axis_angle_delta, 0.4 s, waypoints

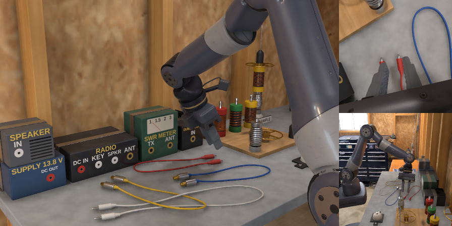R 423 -291 923, -26 -40 -88, -83 56 -1, 27. Camera 42 581 1256, 49 -83 -26, -86 -51 0

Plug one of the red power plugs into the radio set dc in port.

position: -0.1 0.3 -5.0; rotation: 0.05 -0.05 -1.00 5.4
